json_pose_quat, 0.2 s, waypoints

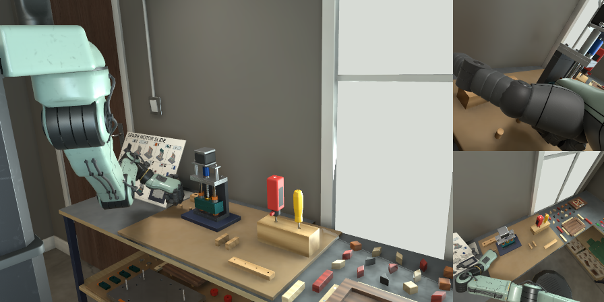R 593 416 39, 25 -7 -97, 50 -84 19, 1, tips 142 30 66, 27 51 77, 7 48 78, -13 45 71. Base. Camera -233 -786 641, 66 71 -26, 72 -69 -6
{"arm": {"position": [0.593, 0.416, 0.039], "rotation": [0.069, 0.954, 0.272, 0.110], "gripper": 0.001, "thumb": [0.142, 0.030, 0.066], "index": [0.027, 0.051, 0.077], "middle": [0.007, 0.048, 0.078], "ring": [-0.013, 0.045, 0.071]}, "base": [0.000, 0.000, 0.000]}

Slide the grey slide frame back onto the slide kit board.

{"arm": {"position": [0.594, 0.416, 0.033], "rotation": [0.070, 0.956, 0.264, 0.109], "gripper": 0.000, "thumb": [0.143, 0.031, 0.063], "ring": [-0.013, 0.045, 0.070]}}
